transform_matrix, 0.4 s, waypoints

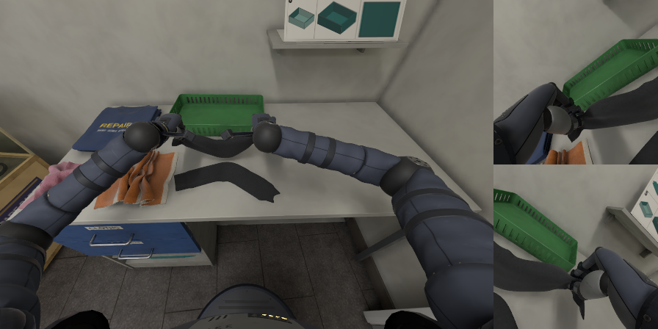R 626 -35 516, 40 0 -92, 92 -1 40, 0, tips 15 38 125, 22 51 126, 3 48 126, -13 47 122, -28 49 109. L 624 231 516, 40 0 -92, -92 0 -40, 0, tips 14 -36 126, 22 -51 126, 3 -51 126, -12 -47 121, -27 -49 109. Base. Head 0 49. Camera 129 0 924, 66 0 -75, 0 -100 0
right matrix: 0.006 0.915 0.403 0.626 1.000 -0.008 0.002 -0.035 0.005 0.403 -0.915 0.516; gripper: 0.000; thumb: 0.015 0.038 0.125; index: 0.022 0.051 0.126; middle: 0.003 0.048 0.126; ring: -0.013 0.047 0.122; little: -0.028 0.049 0.109
left matrix: 0.002 -0.916 0.401 0.624 -1.000 -0.003 -0.001 0.231 0.002 -0.401 -0.916 0.516; gripper: 0.000; thumb: 0.014 -0.036 0.126; index: 0.022 -0.051 0.126; middle: 0.003 -0.051 0.126; ring: -0.012 -0.047 0.121; little: -0.027 -0.049 0.109
base: 0.000 0.000 0.000
head: 0.001 0.851

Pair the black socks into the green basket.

right matrix: 0.033 0.868 0.496 0.644 0.999 -0.029 -0.017 -0.032 0.000 0.496 -0.868 0.480; thumb: 0.021 0.080 0.102; index: 0.018 0.027 0.114; middle: 0.005 0.035 0.119; ring: -0.013 0.048 0.122
left matrix: -0.040 -0.861 0.506 0.655 -0.999 0.039 -0.014 0.229 -0.008 -0.506 -0.862 0.481; thumb: 0.016 -0.060 0.117; index: 0.020 -0.038 0.121; middle: 0.004 -0.044 0.123; little: -0.028 -0.049 0.109
